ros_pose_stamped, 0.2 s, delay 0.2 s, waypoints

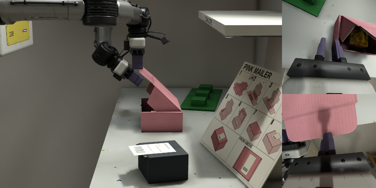R 484 112 225, 0 0 -100, 10 -100 0, 0. L 466 278 139, 78 9 -61, 14 -99 4, 20. Base. Camera 691 -1551 502, -11 97 -22, 99 12 0
right_pose: {position: {x: 0.4838, y: 0.1115, z: 0.2253}, orientation: {x: 0.999, y: 0.049, z: -0.001, w: 0.001}}
right_gripper: {position: 0.0000}
left_pose: {position: {x: 0.4662, y: 0.2784, z: 0.1389}, orientation: {x: -0.896, y: -0.070, z: -0.439, w: 0.014}}
left_gripper: {position: 0.0201}
base: {forward: 0.0000, left: 0.0000, turn_left: 0.000}

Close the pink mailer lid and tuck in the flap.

right_pose: {position: {x: 0.4441, y: 0.1069, z: 0.1753}, orientation: {x: 0.999, y: 0.050, z: 0.001, w: -0.001}}
right_gripper: {position: 0.0001}
left_pose: {position: {x: 0.5258, y: 0.2854, z: 0.1589}, orientation: {x: -0.938, y: 0.007, z: -0.347, w: 0.014}}
left_gripper: {position: 0.0001}
base: {forward: -0.0003, left: -0.0001, turn_left: 0.000}
